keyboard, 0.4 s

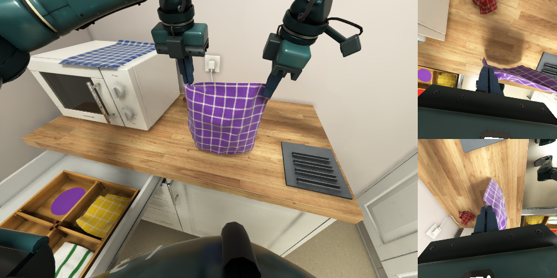R 145 165 361, -10 96 27, -25 24 -94, 2. L -55 158 418, 5 97 24, 97 0 -23, 2. Base. Head 8 42. Camera 584, 0 67 74, 100 0 0

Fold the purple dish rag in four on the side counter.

R> d17 f3 w63 i5 l1 x2 L> d17 f2 w62 i5 l1 x2
